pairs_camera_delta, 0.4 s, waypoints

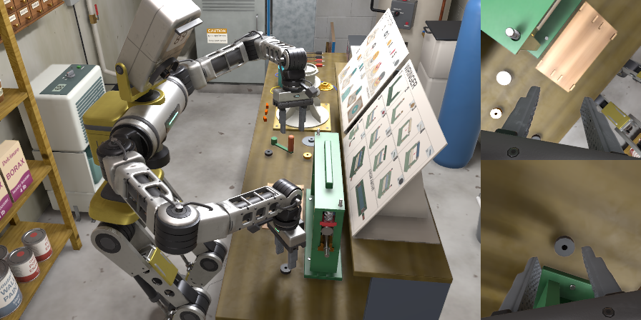R 118 252 1186, 5 82 57, -45 -49 74, 50. L 157 -97 1383, 2 91 41, -95 14 -27, 50. Base. Camera 949, -3 -82 -57

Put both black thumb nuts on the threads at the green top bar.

R: position x=+2 y=+3 z=+9 rotation rx=+0.3 ry=+4.0 rz=+2.2 | L: position x=-25 y=+12 z=+126 rotation rx=+3.4 ry=-25.3 rz=-12.9
